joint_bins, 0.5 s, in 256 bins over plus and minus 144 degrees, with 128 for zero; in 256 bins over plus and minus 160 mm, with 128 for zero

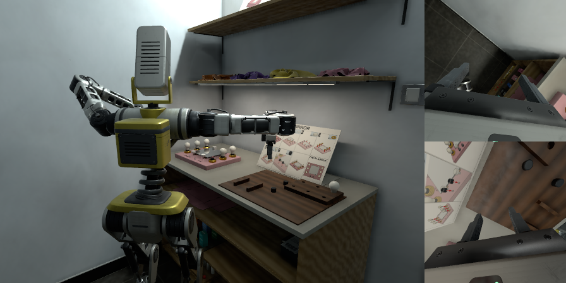R joints 83 84 -83 93 -90 89 99, 388 -489 126, 0 1 -100, -100 0 0, 58. L joints 138 44 -144 122 -85 74 -48, 392 286 169, 12 32 -94, 94 -34 0, 110. Torso joints 388. Base. Camera -902 -377 493, 96 14 -22, 15 -99 -1

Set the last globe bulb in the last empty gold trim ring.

125 139 128 124 130 125 97 134 128 128 128 128 128 128 128 255 128 128 128 128
